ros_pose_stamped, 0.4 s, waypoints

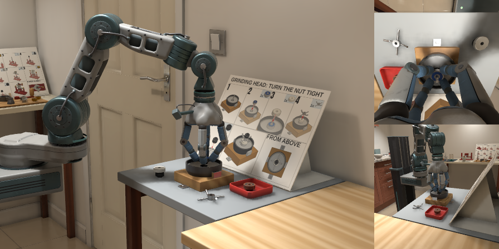R 465 -388 79, 0 0 -100, 65 76 0, 27, tips 0 -22 158, 24 0 157, 0 24 158, -22 0 157. Base. Camera -410 -1645 523, 53 82 -22, 84 -54 0
pose: {position: {x: 0.4649, y: -0.3879, z: 0.0792}, orientation: {x: 0.350, y: 0.937, z: 0.000, w: 0.002}}
gripper: {position: 0.0266}
thumb: {thumb_x: 0.0000, thumb_y: -0.0218, thumb_z: 0.1579}
index: {index_x: 0.0237, index_y: 0.0000, index_z: 0.1575}
middle: {middle_x: 0.0000, middle_y: 0.0238, middle_z: 0.1583}
ring: {ring_x: -0.0223, ring_y: 0.0000, ring_z: 0.1571}
base: {forward: 0.0000, left: 0.0000, turn_left: 0.000}

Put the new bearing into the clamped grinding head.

pose: {position: {x: 0.4649, y: -0.3879, z: 0.0692}, orientation: {x: 0.350, y: 0.937, z: -0.002, w: -0.002}}
gripper: {position: 0.0124}
thumb: {thumb_x: 0.0000, thumb_y: -0.0131, thumb_z: 0.1542}
index: {index_x: 0.0114, index_y: 0.0000, index_z: 0.1522}
middle: {middle_x: 0.0010, middle_y: 0.0098, middle_z: 0.1523}
ring: {ring_x: -0.0119, ring_y: 0.0000, ring_z: 0.1527}
base: {forward: 0.0011, left: 0.0000, turn_left: 0.000}
